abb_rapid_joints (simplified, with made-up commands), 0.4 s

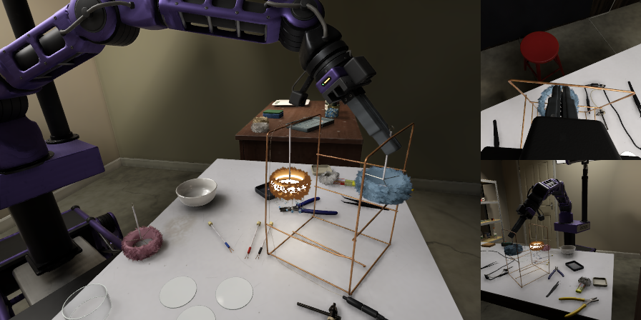R joints -31 62 -2 40 -33 47 56, 777 316 226, 67 -10 -74, -16 -99 -1, 1. Torso joints 80. Camera 835 -99 365, -60 71 -38, 78 62 -7
MoveAbsJ [-30.5,62.4,-2.0,40.0,-32.8,47.3,55.5], v10, fine, tool0;
g_MoveTo 0.9;
Set_torso [79.8];

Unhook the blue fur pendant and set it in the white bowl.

MoveAbsJ [-31.3,60.0,-2.6,43.7,-33.2,46.4,56.8], v40, fine, tool0;
g_MoveTo 0.0;
